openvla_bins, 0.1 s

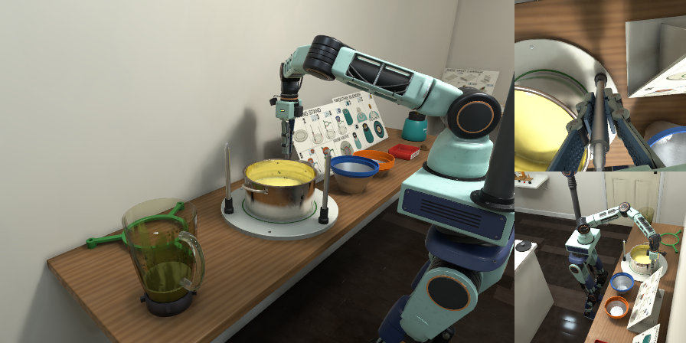R 114 -89 1331, -1 93 37, 55 -30 78, 14. Base. Camera 564, 0 -93 -37

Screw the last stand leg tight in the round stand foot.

128 128 128 128 128 128 0 128 128 128
